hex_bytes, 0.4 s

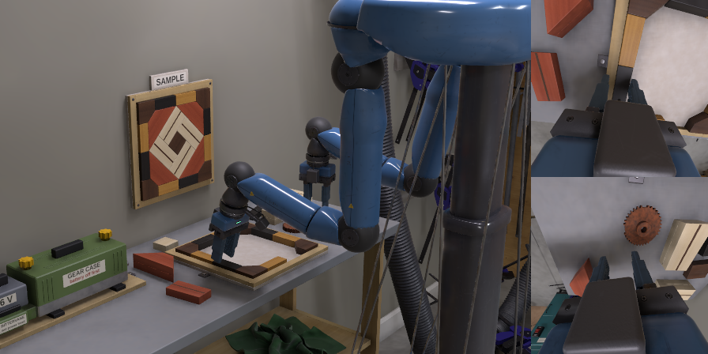R 150 778 2214, -1 100 0, -91 -1 41, 42. L -106 795 1884, -20 96 17, 64 0 77, 36. Base. Camera 852, 0 30 95, 100 0 0

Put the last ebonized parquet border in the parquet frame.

7B2BB28098008008008C4B385E38327FC7187FC489800800800
